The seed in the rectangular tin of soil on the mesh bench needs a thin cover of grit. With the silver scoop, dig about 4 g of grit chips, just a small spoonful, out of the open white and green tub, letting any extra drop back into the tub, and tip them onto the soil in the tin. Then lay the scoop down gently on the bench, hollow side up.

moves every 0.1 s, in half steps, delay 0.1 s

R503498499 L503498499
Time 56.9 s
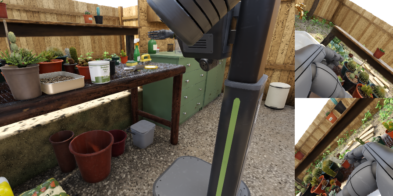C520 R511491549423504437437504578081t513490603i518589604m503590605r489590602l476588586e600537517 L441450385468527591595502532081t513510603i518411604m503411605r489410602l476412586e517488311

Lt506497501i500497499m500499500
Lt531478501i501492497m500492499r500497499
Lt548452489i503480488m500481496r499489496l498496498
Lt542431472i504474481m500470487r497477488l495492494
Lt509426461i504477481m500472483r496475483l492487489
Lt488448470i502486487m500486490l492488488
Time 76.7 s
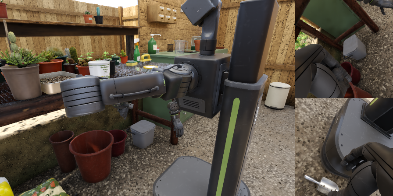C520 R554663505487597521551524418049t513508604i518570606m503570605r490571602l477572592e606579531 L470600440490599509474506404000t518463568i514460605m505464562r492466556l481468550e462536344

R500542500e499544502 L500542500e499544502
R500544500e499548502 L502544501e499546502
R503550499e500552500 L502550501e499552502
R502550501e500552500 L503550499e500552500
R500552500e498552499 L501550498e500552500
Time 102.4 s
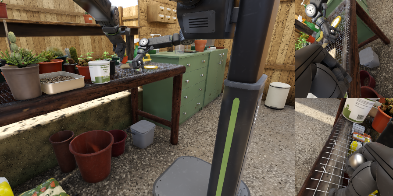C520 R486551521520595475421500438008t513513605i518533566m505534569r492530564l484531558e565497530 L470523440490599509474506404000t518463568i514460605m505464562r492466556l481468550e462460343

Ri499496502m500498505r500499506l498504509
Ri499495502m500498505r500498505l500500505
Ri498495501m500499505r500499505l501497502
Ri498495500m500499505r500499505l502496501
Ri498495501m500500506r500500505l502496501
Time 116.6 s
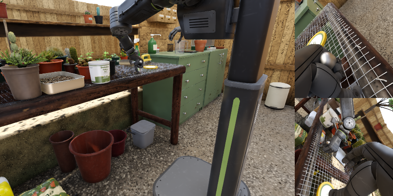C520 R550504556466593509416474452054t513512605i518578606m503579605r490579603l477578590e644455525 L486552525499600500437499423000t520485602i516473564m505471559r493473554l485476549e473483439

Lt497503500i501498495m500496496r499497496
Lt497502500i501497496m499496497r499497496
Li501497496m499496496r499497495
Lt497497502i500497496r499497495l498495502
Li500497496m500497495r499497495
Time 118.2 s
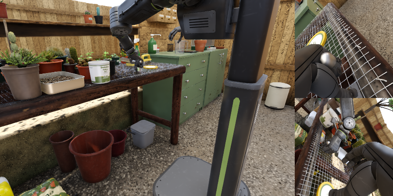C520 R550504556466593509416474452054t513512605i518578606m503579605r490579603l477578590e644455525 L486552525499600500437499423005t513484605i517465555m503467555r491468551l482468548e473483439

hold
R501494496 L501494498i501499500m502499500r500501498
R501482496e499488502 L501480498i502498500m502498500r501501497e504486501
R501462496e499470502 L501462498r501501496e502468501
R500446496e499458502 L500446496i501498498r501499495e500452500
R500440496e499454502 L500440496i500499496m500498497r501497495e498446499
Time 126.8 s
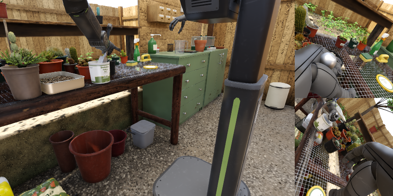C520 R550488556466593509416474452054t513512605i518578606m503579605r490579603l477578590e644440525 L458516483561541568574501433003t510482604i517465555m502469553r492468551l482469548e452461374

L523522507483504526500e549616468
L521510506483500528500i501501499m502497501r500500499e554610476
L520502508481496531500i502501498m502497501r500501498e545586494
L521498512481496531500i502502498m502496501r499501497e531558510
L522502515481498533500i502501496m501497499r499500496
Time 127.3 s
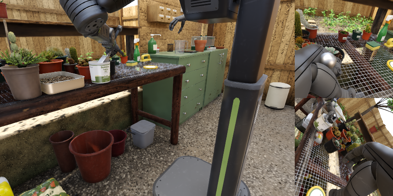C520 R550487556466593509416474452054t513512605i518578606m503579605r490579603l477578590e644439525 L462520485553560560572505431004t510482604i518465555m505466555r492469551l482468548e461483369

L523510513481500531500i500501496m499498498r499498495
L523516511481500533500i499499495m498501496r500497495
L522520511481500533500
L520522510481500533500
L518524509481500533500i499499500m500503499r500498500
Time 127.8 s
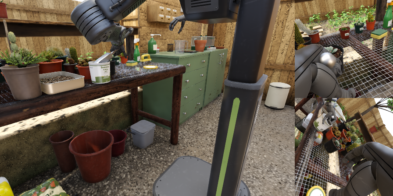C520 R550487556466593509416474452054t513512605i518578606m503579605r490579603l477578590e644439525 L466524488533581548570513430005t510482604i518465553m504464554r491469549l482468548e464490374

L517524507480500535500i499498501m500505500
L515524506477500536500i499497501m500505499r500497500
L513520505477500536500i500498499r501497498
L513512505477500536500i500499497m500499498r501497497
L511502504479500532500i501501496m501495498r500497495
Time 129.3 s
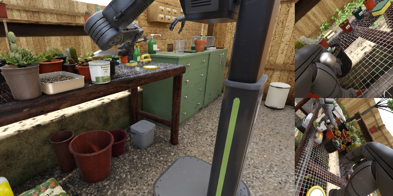C520 R550488556466593509416474452054t513512605i518578606m503579605r490579603l477578590e644439525 L470530491495597524563521425005t510482604i517466553m504464554r491469549l482468548e467495389

Li500498501m501504500r501497501
L496498499500498500500i500497500m502505500r501496501e495494502
L483494504503492499500r500496499
L465486512503484497500i500499497m501500498r500497497
L443478520506474496500i500501496m499497497r499499494
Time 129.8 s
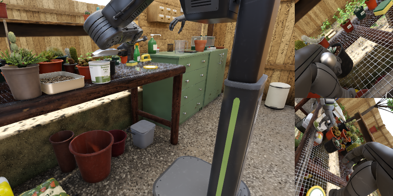C520 R550487556466593509416474452054t513512605i518578606m503579605r490579603l477578590e644439525 L469529491495597524564522426003t510482604i517463555m506469555r492467552l482468548e466494389

L424472528507466494500
L412468532509460493500i500502499m498497500r499501497
L408468533509458493500i500502499m498495501r499501497e497488546
L408468526512458492500i500502498m499494501e497486542
L407466519516460491500i500501497m500494500r500500496
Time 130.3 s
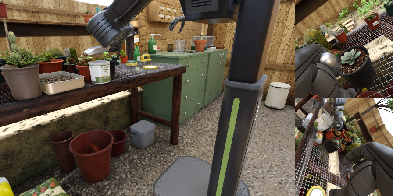C520 R550488556466593509416474452054t513512605i518578606m503579605r490579603l477578590e644439525 L450523498493596529583521449004t510482604i517465555m504465555r491469550l482469548e466493397

L406466510521462491500i500500496m501497498r501499495
L407466502523464492500m502502497r501498495
L408468494527466491500
L412470489529468492500
L414472484532470491500
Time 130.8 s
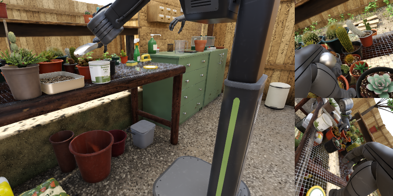C520 R550488556466593509416474452054t513512605i518578606m503579605r490579603l477578590e644439525 L429516500491590542596520478005t510482604i517466553m505464554r492469549l482469548e465491401

L416472478532472491500i500498500m498505499r499498500e495494491
L420472473533474492500m497506499r499497500e493496484
L426472469535476492500i500497500m497507498r499496500e495500479
L435476464537478493500i500498498m498503498r499496498e499506474
L443476458539482494500m501499498r499497496
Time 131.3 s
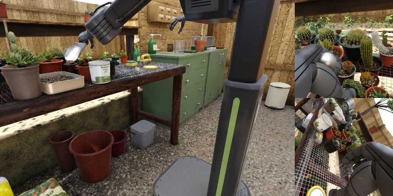C520 R550488556466593509416474452054t513512605i518578606m503579605r490579603l477578590e644439525 L411510496486577562599515503003t510482604i517463555m502471553r491467551l482468548e464491398

L450478452539484494500i501501496m503494500r500498495
L457478451539486494500
L463480447539488494500i500502499m501496501r501501498
L468482445539490494500i499502499m500497500r501502497
L473482442540490496500i499502498m500497499r501502496
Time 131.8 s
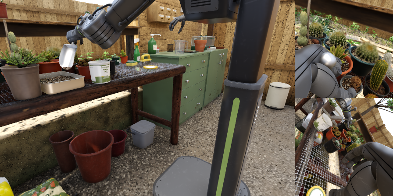C520 R550487556466593509416474452054t513512605i518578606m503579605r490579603l477578590e644439525 L401505486482556581598507518004t510482604i518465554m505466555r492468551l482468548e466494390

L478482442540492496500m500497498r500501495
L482484441539494498500i499500496m500499497r500499495e522522455
L487484439539494498500m499501496r499497495e524522456
L492486439541496499500
L493486437541496499500
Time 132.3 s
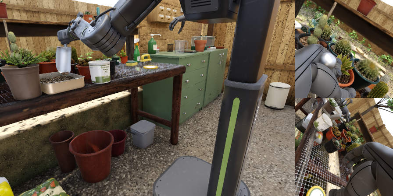C520 R550487556466593509416474452054t513512605i518578606m503579605r490579603l477578590e644439525 L396500474478529593597498524004t510482604i516466554m504465554r492470549l482468548e471499379

L494486438541496499500i501499500m501502500r500498501
L494486438540496501500i502498500m501503500r500497501
L494486438540496501500i502497500m502503500r500496501
L494486438539498500500i502497498r500495499
L494486440539498500500i501499497m500500498r500496497
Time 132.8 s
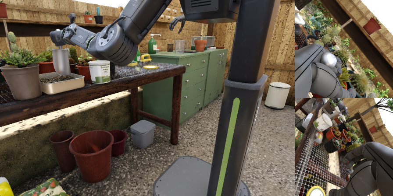C520 R550487556466593509416474452054t513512605i518578606m503579605r490579603l477578590e644440525 L395496460475498597596491524004t510482604i518463555m506468555r492468552l482468548e480506372

L494486444537498499500i500501496m499497497r500498495
L497488454532496500500
L499492465524498499500i498502499m499498500r500502497
L499496480i497502499m499497500r499503497
Li496503498m499497500r499503496
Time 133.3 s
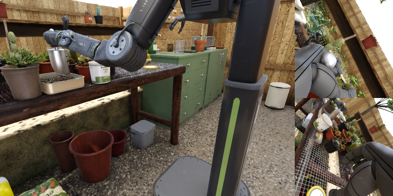C520 R550487556466593509416474452054t513512605i518578606m503579605r490579603l477578590e644440525 L394493450474475593596485523004t510482604i518464554m505467554r492468551l482468548e487510371

Li497502497m499497499r499501495
L501498498i499501496m500498498r500499495
Li502499496m500500497r501496496
hold
hold
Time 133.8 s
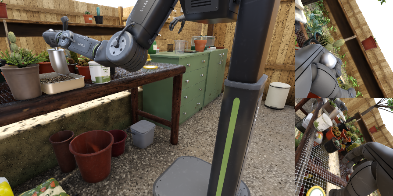C520 R550487556466593509416474452054t513512605i518578606m503579605r490579603l477578590e644440525 L394493449474474593596484523004t510482604i516466554m504464554r492470549l482468548e487510371

hold
hold
hold
L505494510494500500500
L509488527485502500500
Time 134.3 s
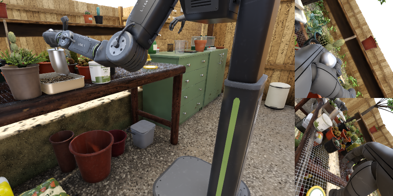C520 R550487556466593509416474452054t513512605i518578606m503579605r490579603l477578590e644440525 L394493449474474593596484523005t510483604i517466553m504465554r492470549l482468548e487510371

L514480546474504501500
L515476560465506501500
L518474569460506504500e441456498
L519474572456508502500e434448504
L521474573456508502500e433444512
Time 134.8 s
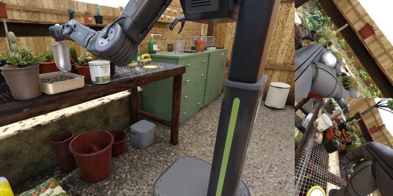C520 R550487556466593509416474452054t513512605i518578606m503579605r490579603l477578590e644440525 L396490462477496597597490522005t510483604i517466553m504465554r492470549l482468548e480506371

L523474573456508502500e437444523
L527476573455508504500e442446533
L534478573457510507500e450450540
L542484573458514507500
L551488572460516510500
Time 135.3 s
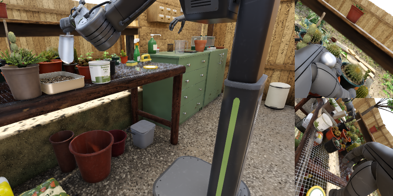C520 R550487556466593509416474452054t513512605i518578606m503579605r490579603l477578590e644440525 L402486479483528594598500518005t510483604i517466553m504465554r492470549l482468548e467494377

L560494571460518510500
L567500569461520513500
L577506567464524514500e485478548
L585512563466526515500e491482546
L591518559470528516500e496488543
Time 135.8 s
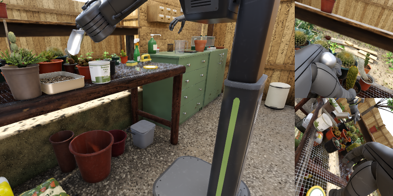C520 R550488556466593509416474452054t513512605i518578606m503579605r490579603l477578590e644439525 L415487494491552585599510504005t510483604i517466553m504465554r492470549l482468548e462488388

L596522557472528517500e500492543
L601526555472530517500
L604528554474532518500
L604530552474532518500
L604532552474532518500
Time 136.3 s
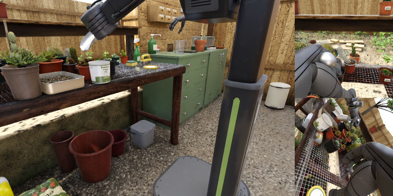C520 R550488556466593509416474452054t513512605i518578606m503579605r490579603l477578590e644439525 L439494509502571571594522475005t510483604i517466553m504465554r492470549l482468548e462487398

L604534552474530518500e512496556
L604538552476530518500e515494560
L604540552476532518500e518492563
L604542552474532518500e525494568
L605544550474532518500e530492572
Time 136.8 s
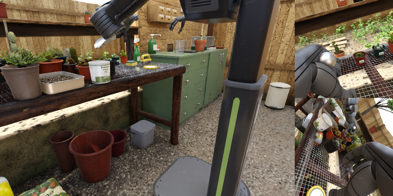C520 R550488556466593509416474452054t513512605i518578606m503579605r490579603l477578590e644439525 L462503522506584554582527449005t510483604i517466553m504465554r492470549l482468548e465487410

L605548550474530518500e536492572
L603548549476530517500e542492574
L601552550476530517500e547492572
L597554549477530515500e551492572
L594556545478528513500e556486571
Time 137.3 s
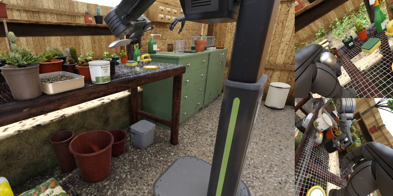C520 R550488556466594509416474452054t513512605i518578606m503579605r490579603l477578590e644439525 L485515534505594535564524427005t510483604i517466553m504465554r492470549l482468548e473485427

L587560541480528507500e550474569
L578564537482526502500e544462564
L552570527487522490500e536476546
L528572515490518481500e531498525
L509562506494512476500e522512509
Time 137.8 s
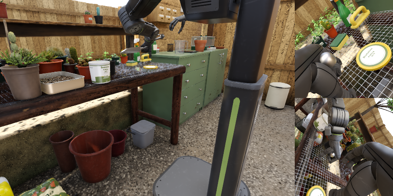C520 R550488556466593509416474452054t513512605i518578606m503579605r490579603l477578590e644439525 L502531543510598520547513413005t510483604i517466553m504465554r492470549l482468548e483480441

L501546498497508480500
L497524497499504487500
hold
hold
hold
